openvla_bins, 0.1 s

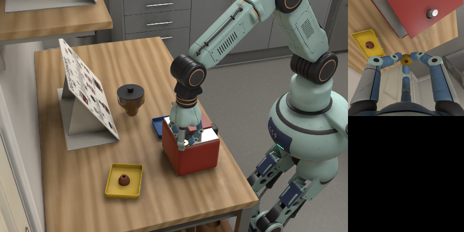R 30 80 1216, -3 79 61, 72 44 -53, 21, tips 0 -18 146, 16 9 146, -16 10 146. Base. Camera 1002, 2 -79 -61

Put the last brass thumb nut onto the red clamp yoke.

135 114 129 129 100 105 10 128 128 128 128 128 128 128 128 128 128 128 128
